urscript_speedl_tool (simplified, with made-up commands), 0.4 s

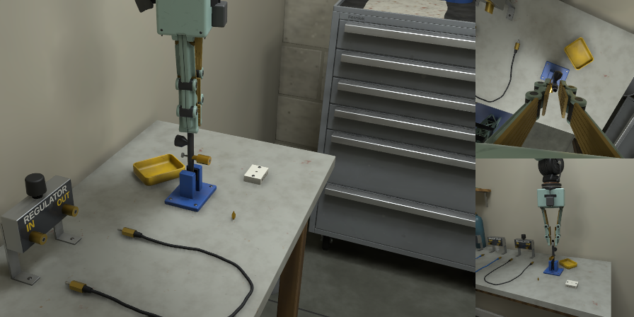R -71 436 939, 0 100 0, 14 0 99, 19. Camera 606, 1 48 88, 100 -3 0

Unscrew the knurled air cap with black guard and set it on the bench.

speedl(in_tool([0.000, 0.000, 0.000, 0.00, 0.00, 0.02]), a=5)
rq_move(255)
